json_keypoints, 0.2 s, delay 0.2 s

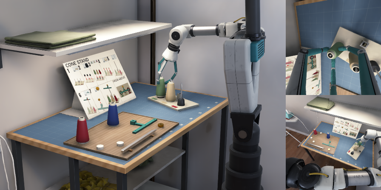R 598 -586 107, 36 -8 -93, -76 56 -34, 36, tips 0 -23 199, 22 14 199, -22 13 199. Camera -316 1637 772, 40 -87 -30, -91 -42 0
{"arm": {"points": [555.1, -576.3, 218.3, 619.3, -602.0, 116.3, 576.7, -570.7, 97.1], "thumb": [0.0, -22.6, 198.6], "index": [21.7, 13.7, 198.8], "middle": [-21.9, 12.6, 199.1]}}

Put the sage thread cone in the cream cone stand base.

{"arm": {"points": [555.2, -575.9, 208.5, 613.9, -597.3, 104.0, 582.7, -574.3, 89.9], "thumb": [0.0, -7.1, 194.5], "index": [0.1, 2.3, 191.7], "middle": [1.4, -2.1, 190.1]}}
